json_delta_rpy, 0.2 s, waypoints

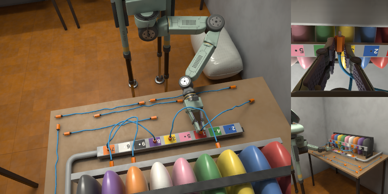R 795 155 86, 99 4 -11, -4 100 -2, 17. Base. Camera 1200 -120 1078, -53 4 -85, 16 99 -5

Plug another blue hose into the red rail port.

{"arm": {"position": {"x": 1.0, "y": 0.3, "z": -6.0}, "grip": 0.00}, "base": {"forward": -0.1, "left": -0.2, "turn_left": 0.0}}
